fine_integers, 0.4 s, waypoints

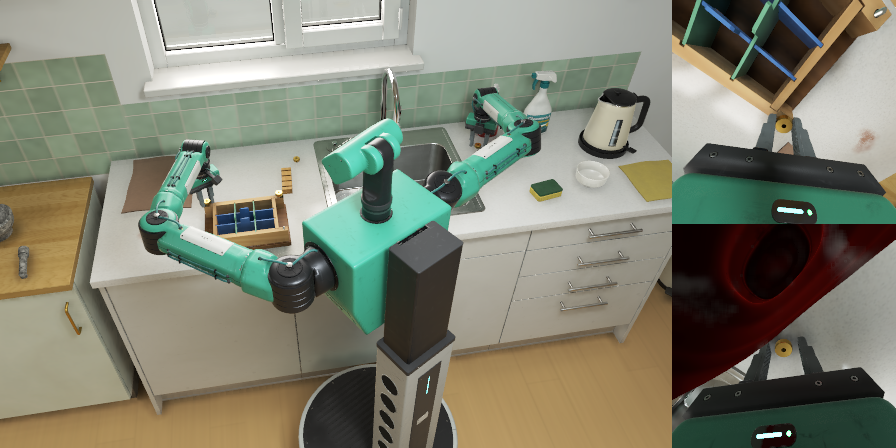R 399 -847 15, -1 0 -100, -90 -44 1, 40. L 714 157 84, 0 0 -100, 4 100 0, 23. Base. Camera -728 727 1408, 57 -44 -70, -63 -78 -2
39876,-84708,1522,26551,-16657,-85,4033,71383,15740,8403,560,31367,-11,2342,0,0,0

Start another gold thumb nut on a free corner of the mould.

39894,-84697,1996,26555,-16654,-84,33,71375,15576,8226,580,31382,-8,0,2,0,-2
